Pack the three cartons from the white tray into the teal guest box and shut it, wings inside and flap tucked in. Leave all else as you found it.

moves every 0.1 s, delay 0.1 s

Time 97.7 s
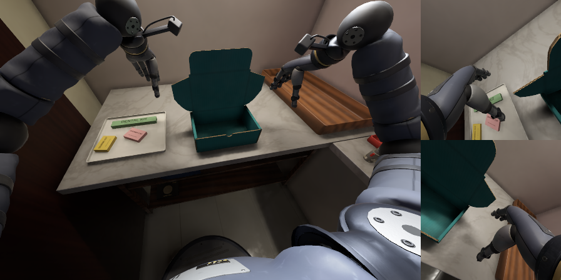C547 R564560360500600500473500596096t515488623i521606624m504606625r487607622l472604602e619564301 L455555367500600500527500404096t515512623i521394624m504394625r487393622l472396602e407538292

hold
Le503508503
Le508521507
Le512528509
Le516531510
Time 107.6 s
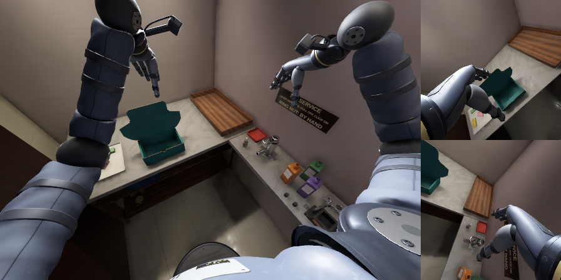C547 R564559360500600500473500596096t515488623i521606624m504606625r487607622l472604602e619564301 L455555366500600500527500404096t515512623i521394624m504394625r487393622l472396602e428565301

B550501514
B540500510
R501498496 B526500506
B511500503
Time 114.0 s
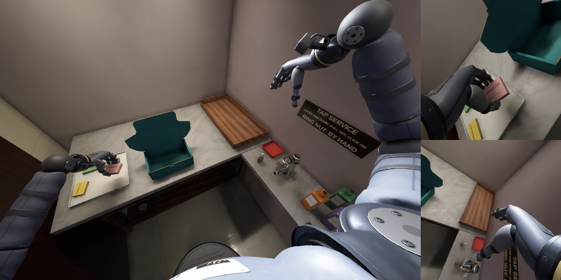C547 R564559360500600500473500596096t515488623i521606624m504606625r487607622l472604602e619564301 L389641337500600500503500400048t515484624i521421626m504422626r488425622l472410609e385604234

L552499512499491500500
L551500518499491499500
L549500523500491499500
L547502526500491500500
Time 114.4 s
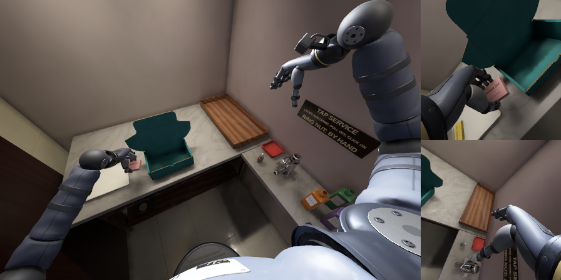C547 R564559360500600500473500596096t515488623i521606624m504606625r487607622l472604602e619564301 L411640342500600500516500401048t515484624i521421626m504422626r487427622l472410609e395612243

L545503529500491500500
L545503530500491500500
L545503529500491500500
L545503529500491500500
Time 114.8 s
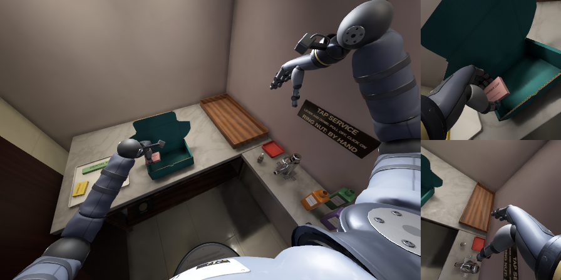C547 R564559360500600500473500596096t515488623i521606624m504606625r487607622l472604602e619564301 L431642354500600500529500404048t515484624i521421626m504422626r487427622l472410609e411615258

L543503528500491501500
L537503524500493501500
L528502519501495500500
L515501510501497500500
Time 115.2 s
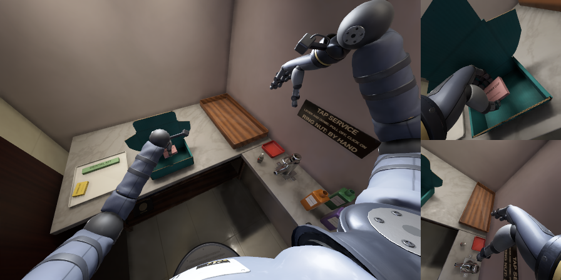C547 R564559360500600500473500596096t515488623i521606624m504606625r487607622l472604602e619564301 L449643366500600499541499409048t515484624i521421626m504422626r487427622l472410609e428613271

hold
hold
L499499500
L500501500
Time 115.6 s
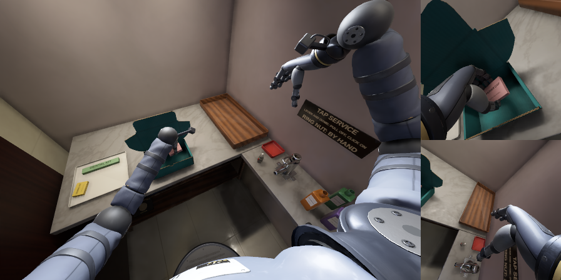C547 R564559360500600500473500596096t515488623i521606624m504606625r487607622l472604602e619564301 L453643369500600500544500410048t515484624i521421626m504422626r487427622l472410609e432612274

L500511500
L500523500500501500500
L500532499500503500500e498504493
L500536499500503500500
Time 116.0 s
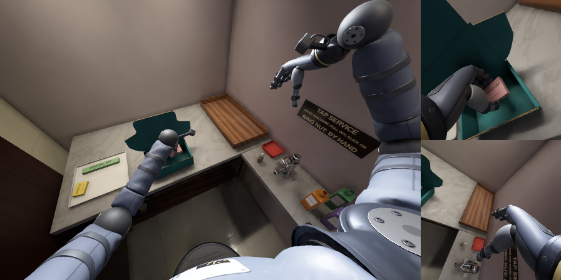C547 R564559360500600500473500596096t515488623i521606624m504606625r487607622l472604602e619564301 L453648369500600500543500410048t515484624i521421626m504422626r487427622l472410609e433613273

L499531499500502500500
L500523500t500494499i500504499
L500517500t500498500i500501500m500501500
L500513499t500501500i500499500m500499500r500499500l500499500
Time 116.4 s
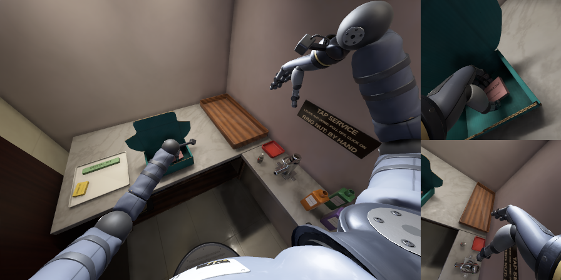C547 R564560360500600500473500596096t515488623i521606624m504606625r487607622l472604602e619564301 L453661369500600500540500408048t515485624i521422625m504422626r487427622l472410609e433615271

L500507499t500502500i500498500m500497500r500497500l500498499
Lt500503500i500496500m500496500r500496500l500496499
Lt500504500i500495500m500495500r500494500l500495498
Lt500505500i500495500m500495500r500487500
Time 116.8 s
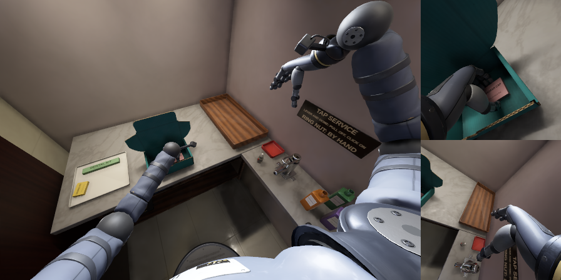C547 R564560360500600500473500596096t515488623i521606624m504606625r487607622l472604602e619564301 L453664369499600500540501408053t515487624i521419625m504419626r488425621l473409609e434615271

Lr500487500l500499500
Li500499500r500489500l500502501
L500494500r500499500l500505502
L500481499r500503500l500506502
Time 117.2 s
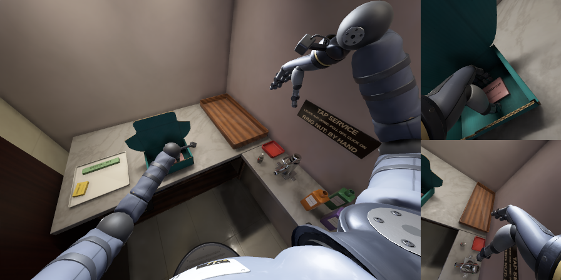C547 R564560360500600500473500596096t515488623i521606624m504606625r487607622l472604602e619564301 L453665368500600500540500408062t515491625i521414625m504414626r488411621l473406607e434615270

L500466499l500504501
L499455498
L493453494500498500500t500499500i500501500m500501500r500502500l500502500
L478463487500492500500t500494500i500503500m500502500r500502500e483498498
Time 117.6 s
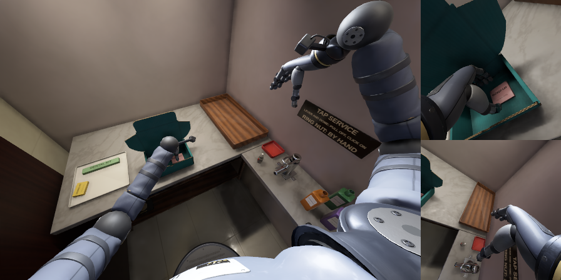C547 R564560360500600500473500596096t515488623i521606624m504606625r487607622l472604602e619564301 L453652368500600500540500408062t515492624i521414625m504414626r488413621l473412609e432614271

L463476481500486500500t500499500i500501500m500501500e475499492
L455489477500483500500i500501500m500501500e469499488
L452496476499482500500e472501484
L451500476499482500500e483506481
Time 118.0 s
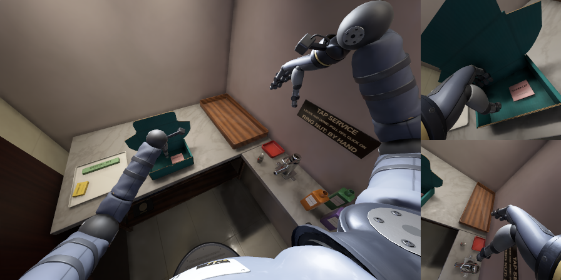C547 R564560360500600500473500596096t515488623i521606624m504606625r487607622l472604602e619564301 L440641361500600501556501417059t515490625i521416625m504416626r488415621l473414609e422614268

L452500476500482500500
L452499475500482500500
L451499475499481500500
L450500476499481500500
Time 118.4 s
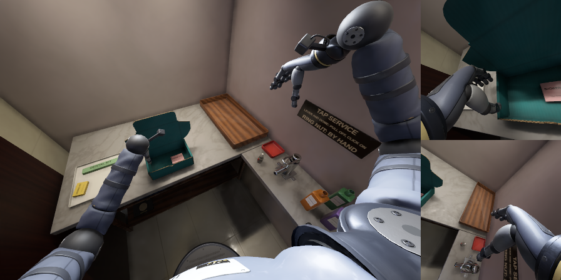C547 R564560360500600500473500596096t515488623i521606624m504606625r487607622l472604602e619564301 L419640350500600501576500435059t515490624i521416625m504416626r488415621l473414609e415616259

L451500477500482500500
L451501478500482500500
L450503479499482501500e484497488
L449505481499482501500e484495491
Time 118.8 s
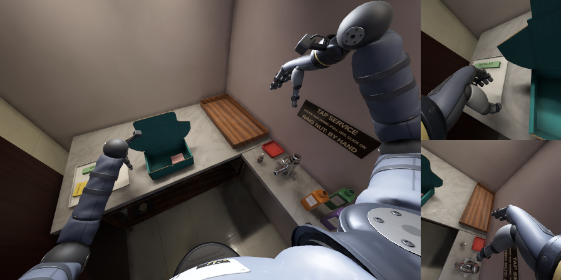C547 R564560360500600500473500596096t515488623i521606624m504606625r487607622l472604602e619564301 L398640340501600500591500459059t515490624i521416625m504416626r488415621l473414609e409617253

L449506483500482500500
L449508485500482500500
L448510487500483501500
L448511488500483501500
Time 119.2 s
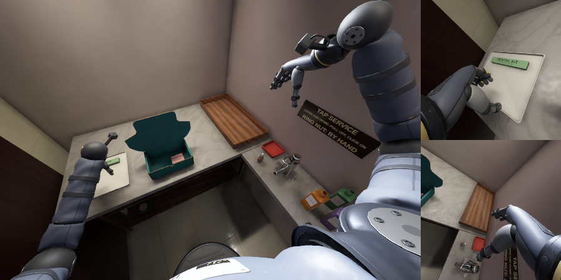C547 R564560360500600500473500596096t515488623i521606624m504606625r487607622l472604602e619564301 L375643332500600500599500485059t515490624i521416625m504416626r488415621l473414609e403615250

L449511488500483500500
L449511489500483500500
L452511490500484501500e489486511
L460509491500486501500
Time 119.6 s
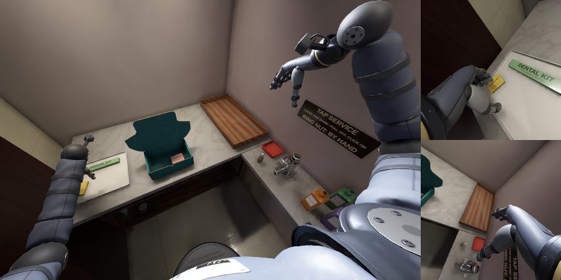C547 R564560360500600500473500596096t515488623i521606624m504606625r487607622l472604602e619564301 L353648327501600500599499510059t515490624i521416625m504416626r488415621l473414609e399611252

L471506493500490500500
L486502497
L497500499500499501500
L501500500
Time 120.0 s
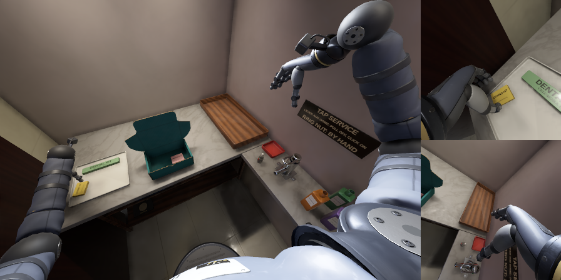C547 R564559360500600500473500596096t515488623i521606624m504606625r487607622l472604602e619564301 L340651324501600500597499525059t515490624i521416625m504416626r488415621l473414609e397606256

hold
hold
L501510497
L503519494500499500500
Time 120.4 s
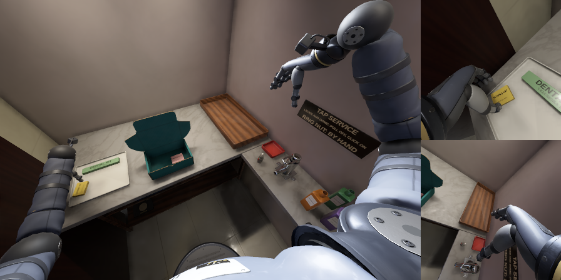C547 R564559360500600500473500596096t515488623i521606624m504606625r487607622l472604602e619564301 L340651325500600500597500525059t515490624i521416625m504416626r488415621l473414609e397606256

L503524495
L501522499
L502517500
L505510501
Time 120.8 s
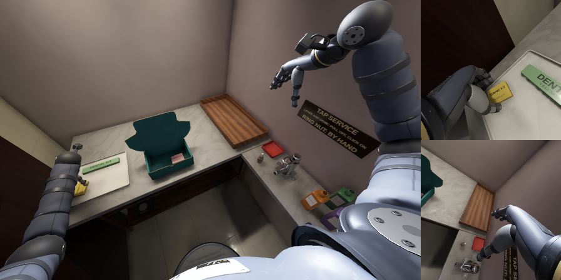C547 R564559360500600500473500596096t515488623i521606624m504606625r487607622l472604602e619564301 L341660323500600500597500526059t515490624i521416625m504416626r488415621l473414609e399608255

L512505503
L516503504t500496500i500504500m500505500r500504500l500503500
L510506503t500495500i500505500r500505500l500504500
L501510500i500505500m500505500r500505500l500504500
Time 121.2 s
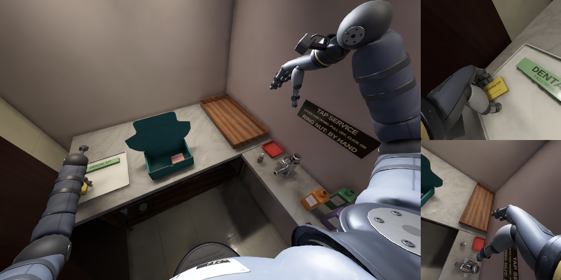C547 R564559360500600500473500596096t515488623i521606624m504606625r487607622l472604602e619564301 L345663324500600500597500526058t515490624i521417625m504417626r488416621l473415609e401610255

L498510499t500496500i500505500m500505500r500505500l499504500
Lt500496500i500500501m501500500r500505500l499504500
Lt500496500i500498500r500505500l500504500
Lt500496500m500497500r500505500l500504500
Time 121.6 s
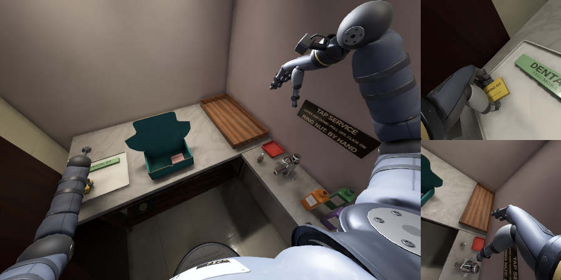C547 R564560360500600500473500596096t515488623i521606624m504606625r487607622l472604602e619564301 L346666324500600500597500526047t515485625i521423626m504422625r488423621l472421609e402610256

L500498500t500498500i500503500m500502500r499500500l500504500
L499487500t500494499i500506499m500504499r500501500
L499472500t500492499i500507500r500501500
L504459501500502500500t500491499m500503500l500502500
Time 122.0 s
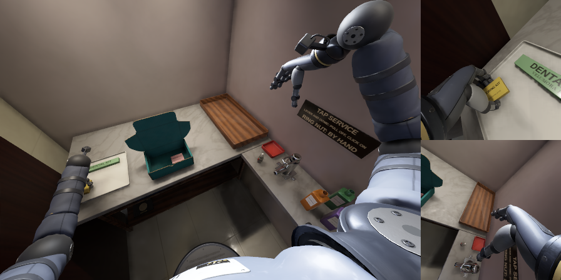C547 R564559360500600500473500596096t515488623i521606624m504606625r487607622l472604602e619564301 L346663324500600500597500526046t515483625i521422626m504422625r487425622l472425609e401610255

L512454502500505500500i500506499e491497493
L525462504500510500500i500507499m500503500
L537476507500515500500
L544488509500518499500t501491499
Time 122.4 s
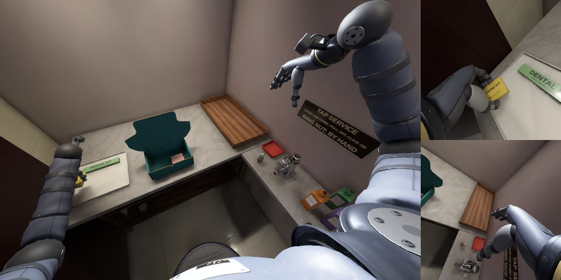C547 R564559360500600500473500596096t515488623i521606624m504606625r487607622l472604602e619564301 L351646325499600500598500518044t515483625i521423626m504424625r487425622l472427609e398610252

L545494509500519499500
L546497509500519500500
L545497508500518500500
L545496508499518500500e505505495
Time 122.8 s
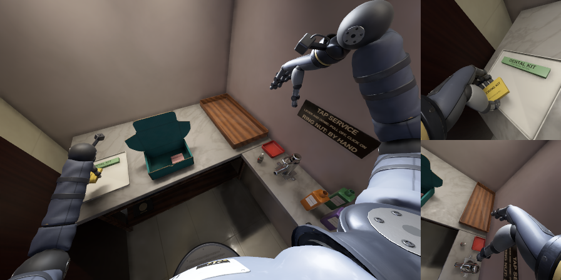C547 R564559360500600500473500596096t515488623i521606624m504606625r487607622l472604602e619564301 L370642329500600500600500491044t515483625i521424626m504424625r487426622l472427609e402614248

L545496509500519499500e504503497
L544497511500519499500
L543498512500518500500
L543499515500518500500
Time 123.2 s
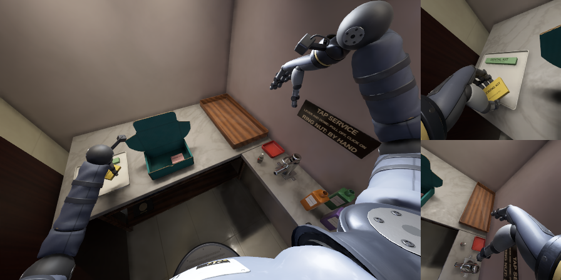C547 R564560360500600500473500596096t515488623i521606624m504606625r487607622l472604602e619564301 L389641333500600500593500464044t515483625i521424626m504424625r487426622l472427609e404617247

L542500517500519499500
L541501520500519499500
L540501522500518500500
L539502525500518500500e509497517
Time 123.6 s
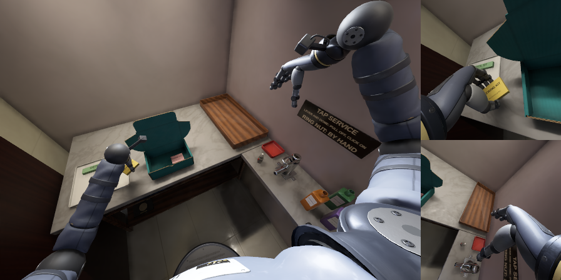C547 R564560360500600500473500596096t515488623i521606624m504606625r487607622l472604602e619564301 L408641340500600500579500439044t515483625i521424626m504424625r487426622l472427609e409618250

L539504527500518500500e509496519
L538504528501519499500e511495520
L537504528501518499500e512495519
L532503525500516500500
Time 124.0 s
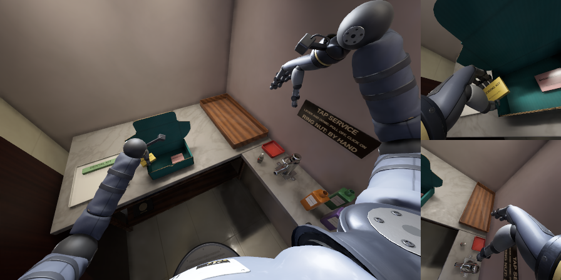C547 R564560360500600500473500596096t515488623i521606624m504606625r487607622l472604602e619564301 L425642352500600500560500420044t515483625i521424626m504424625r487426622l472427609e413616258

L526502520500513500500
L515501511
L505501503501502500500
hold
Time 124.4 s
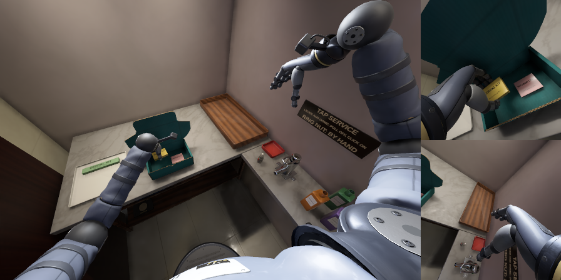C547 R564560360500600500473500596096t515488623i521606624m504606625r487607622l472604602e619564301 L436643360500600499544500410044t515483625i521424626m504424625r487426622l472427609e418614265

Lt502491498i499506499r500501500
hold
hold
L498508500500505499500
